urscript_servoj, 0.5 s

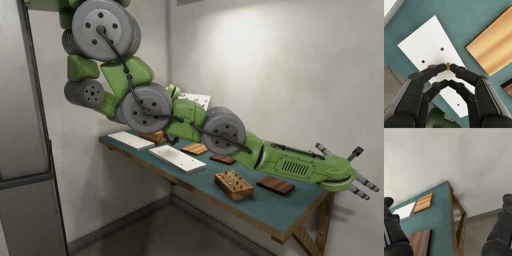R joints 26 25 34 15 93 -55 39, 767 -335 144, 87 37 -32, 20 -87 -45, 126, tips 18 -101 127, 18 102 129, -18 102 129, -18 -102 129. L joints 23 -8 54 58 132 131 -95, 474 364 76, 0 0 -100, 91 -41 0, 4, tips 18 10 147, 18 -10 147, -18 -5 146, -18 7 146. Torso joints 723. Base. Camera -33 -742 503, 47 84 -28, 87 -49 0
servoj([0.4592, 0.4416, 0.5926, 0.2673, 1.6291, -0.9561, 0.6794]) # right
rq_move(0) # right
set_thumb([0.018, -0.101, 0.127]) # right
set_index([0.018, 0.102, 0.129]) # right
set_middle([-0.018, 0.102, 0.129]) # right
set_ring([-0.018, -0.102, 0.129]) # right
servoj([0.4010, -0.1418, 0.9342, 1.0209, 2.3120, 2.2816, -1.6525]) # left
rq_move(247) # left
set_thumb([0.018, 0.010, 0.147]) # left
set_index([0.018, -0.010, 0.147]) # left
set_middle([-0.018, -0.005, 0.146]) # left
set_ring([-0.018, 0.007, 0.146]) # left
set_torso([0.723])
set_base([0.000, 0.000, 0.0000])

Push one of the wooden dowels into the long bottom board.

set_index([0.018, 0.103, 0.129]) # right
set_middle([-0.018, 0.103, 0.129]) # right
set_ring([-0.018, -0.103, 0.129]) # right
servoj([0.4701, -0.0770, 0.8642, 0.9848, 2.3528, 2.2143, -1.6186]) # left
rq_move(255) # left
set_thumb([0.018, 0.005, 0.145]) # left
set_index([0.018, -0.004, 0.145]) # left
set_middle([-0.018, 0.000, 0.144]) # left
set_ring([-0.018, 0.003, 0.144]) # left
set_base([0.000, 0.000, -0.0002])
